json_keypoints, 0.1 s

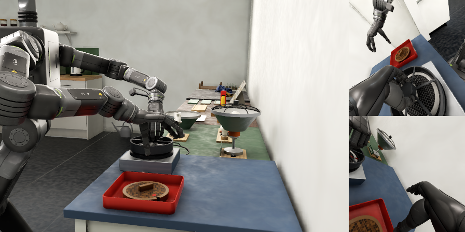R 446 -272 177, 42 -5 -91, 86 34 38, 96, tips 15 -12 123, 21 101 126, 4 106 126, -12 107 122, -28 104 102. L 435 35 123, 0 1 -100, 15 99 1, 34, tips 15 -22 125, 21 -70 125, 4 -72 125, -13 -65 121, -28 -67 109. Base. Camera 316 -1291 461, 16 97 -19, 99 -16 2
{"right": {"points": [396.0, -265.9, 285.9, 396.1, -291.1, 155.0, 496.1, -252.1, 199.1], "thumb": [14.9, -12.4, 122.9], "index": [21.1, 101.2, 125.6], "middle": [4.0, 105.8, 125.5], "ring": [-12.4, 106.9, 122.0], "little": [-28.3, 104.4, 102.2]}, "left": {"points": [435.4, 34.1, 242.9, 439.3, 61.4, 123.1, 431.2, 8.3, 122.8], "thumb": [15.4, -22.3, 124.6], "index": [20.6, -70.4, 125.5], "middle": [4.2, -71.6, 125.2], "ring": [-12.7, -65.5, 121.3], "little": [-28.0, -67.5, 108.8]}, "base": [0.0, 0.0, 0.000]}

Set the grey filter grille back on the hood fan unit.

{"right": {"points": [396.1, -266.0, 285.8, 396.3, -291.1, 154.9, 496.3, -252.2, 199.0], "thumb": [15.0, -12.4, 123.1], "index": [21.3, 105.4, 123.7], "middle": [4.0, 106.0, 125.5], "ring": [-12.3, 106.8, 122.1], "little": [-27.5, 104.0, 102.4]}, "left": {"points": [435.3, 34.5, 240.9, 441.8, 53.3, 121.1, 427.5, 18.3, 120.8], "thumb": [18.4, -56.9, 112.1], "index": [20.7, -51.4, 120.0], "middle": [4.1, -58.6, 120.7], "ring": [-12.7, -64.9, 121.3], "little": [-27.9, -67.3, 108.8]}, "base": [-0.1, -0.1, 0.000]}
